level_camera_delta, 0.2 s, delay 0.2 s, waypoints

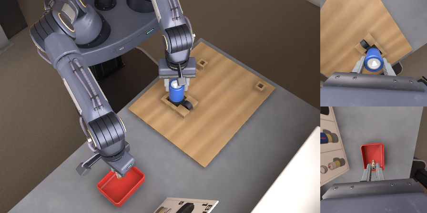R -136 979 421, 0 100 0, -75 0 66, 13. L 34 1000 720, 0 100 0, -100 0 -3, 49. Base. Camera 1844, -2 84 54, 100 2 0

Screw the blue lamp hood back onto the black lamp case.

R500500500500500500496 L500500500500533500490 B500500500
